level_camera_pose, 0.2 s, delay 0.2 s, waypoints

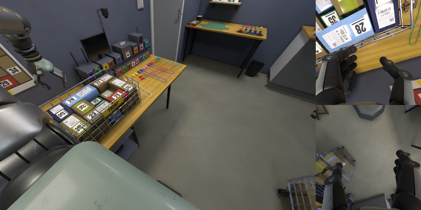R 453 220 114, 0 100 0, -54 0 84, 126, tips 0 -75 145, 23 74 147, 0 74 147, -23 74 147. L -565 396 495, -1 100 -1, -85 -2 -53, 56, tips 0 38 145, 23 -36 147, 0 -36 147, -23 -37 147. Base. Head 29 49. Camera 615, 0 75 66, 100 0 0
R613555278500600500446500584126t500500500i500500500m500500500r500500500 L359599374499600499415498447056t500500500i500500500m500500500r500500500 B500500500 E500500

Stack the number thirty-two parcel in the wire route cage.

L356602375500600500413500451057t500501500i500499500m500499500r500499500
